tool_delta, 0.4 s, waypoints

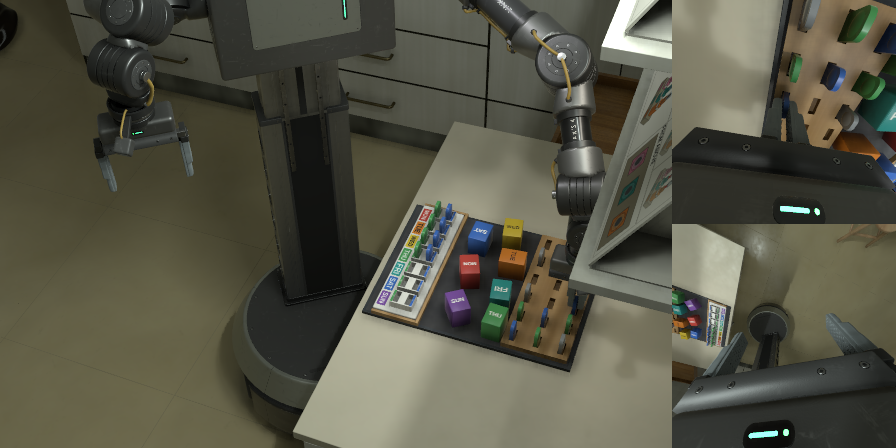R -368 1085 1187, 0 100 0, -98 0 -22, 110. L 355 1557 1282, 0 100 0, -92 0 40, 8. Base. Camera 1606, -5 71 70, 100 7 0

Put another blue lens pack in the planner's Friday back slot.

R500500500 L500500486500500500492 B500500500
